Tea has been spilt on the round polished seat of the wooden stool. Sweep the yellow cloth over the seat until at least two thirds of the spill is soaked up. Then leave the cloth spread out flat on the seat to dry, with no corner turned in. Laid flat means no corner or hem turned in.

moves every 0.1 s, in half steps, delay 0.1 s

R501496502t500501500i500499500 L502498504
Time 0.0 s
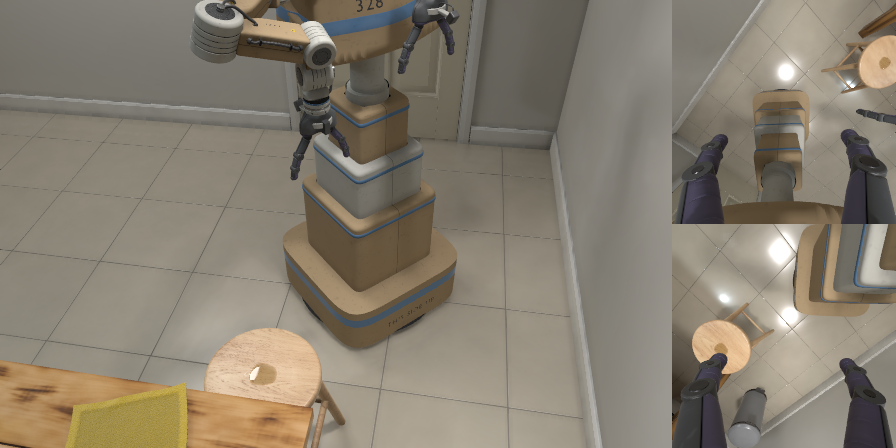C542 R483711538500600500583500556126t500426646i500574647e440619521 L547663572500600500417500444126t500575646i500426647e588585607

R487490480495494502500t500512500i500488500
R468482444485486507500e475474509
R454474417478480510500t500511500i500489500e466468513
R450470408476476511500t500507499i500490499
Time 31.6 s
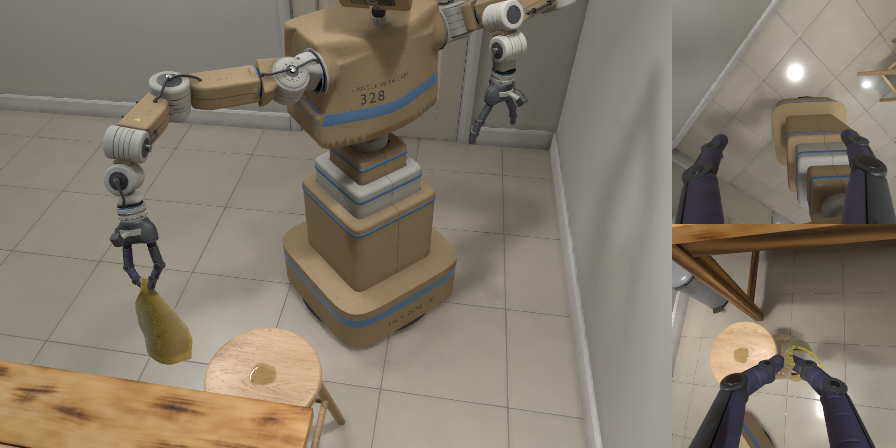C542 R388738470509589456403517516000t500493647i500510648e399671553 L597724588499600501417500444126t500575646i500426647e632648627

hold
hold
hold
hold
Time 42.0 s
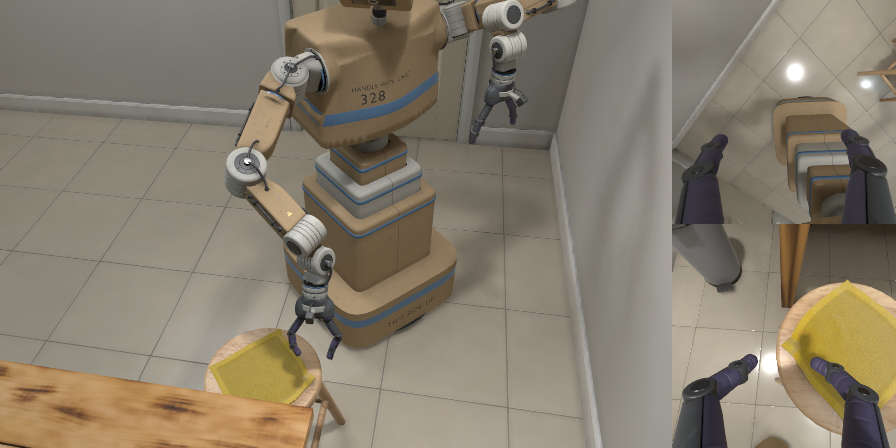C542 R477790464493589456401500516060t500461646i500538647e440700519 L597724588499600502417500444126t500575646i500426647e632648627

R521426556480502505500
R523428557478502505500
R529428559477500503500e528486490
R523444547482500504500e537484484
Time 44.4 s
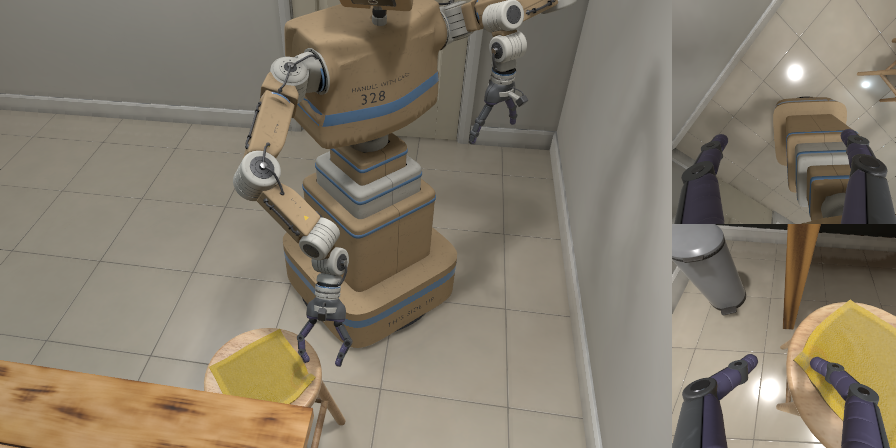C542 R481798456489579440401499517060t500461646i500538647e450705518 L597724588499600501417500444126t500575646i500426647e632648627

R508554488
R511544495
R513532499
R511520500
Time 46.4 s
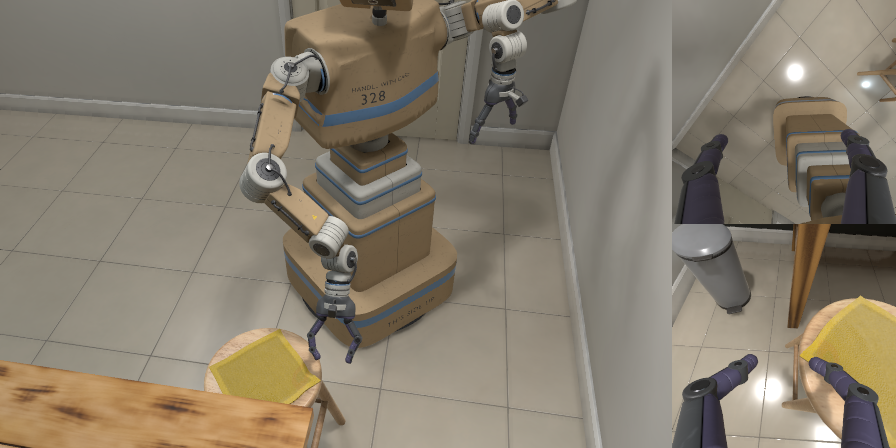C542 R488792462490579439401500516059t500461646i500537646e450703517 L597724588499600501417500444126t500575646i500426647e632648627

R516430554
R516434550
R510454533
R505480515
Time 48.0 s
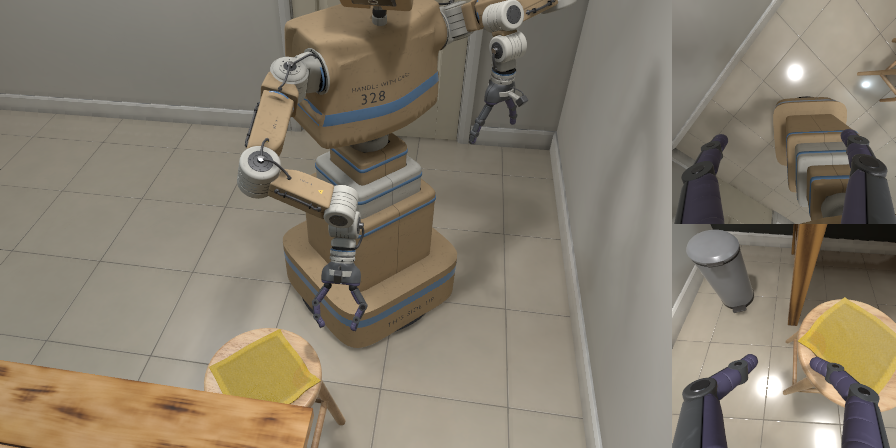C542 R491780472490579439401500516060t500461646i500538646e449699517 L597724588499600501417500444126t500575646i500426647e632648627

hold
hold
hold
hold
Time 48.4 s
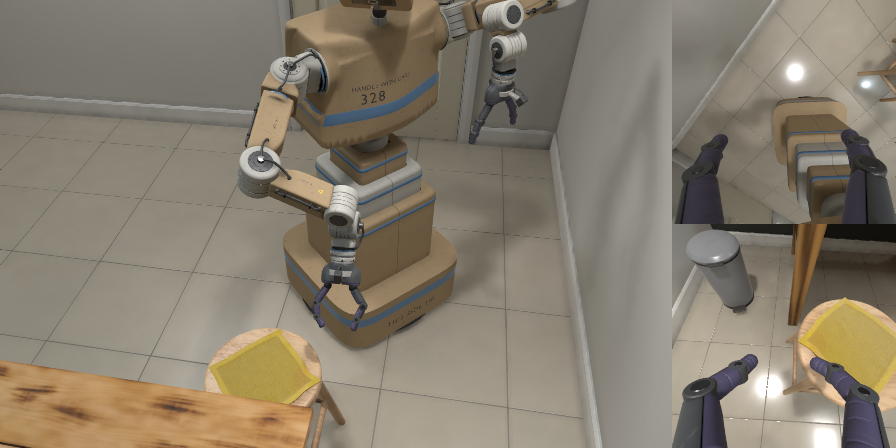C542 R491780472490579439401500516060t500461646i500538646e449699517 L597724588499600501417500444126t500575646i500426647e632648627

done
